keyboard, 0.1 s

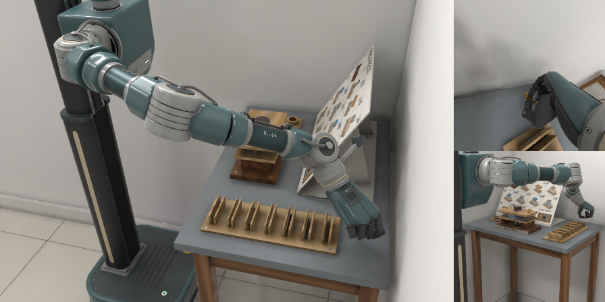R 271 724 713, 22 98 4, 50 -7 -86, 2, tips 18 34 106, 19 57 108, 6 44 68, -10 40 61, -21 41 55. Base. Camera 1540, -3 56 83, 100 5 0

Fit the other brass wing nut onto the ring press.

> a17 r16 w2 q3 x2 ring 0 1 -1
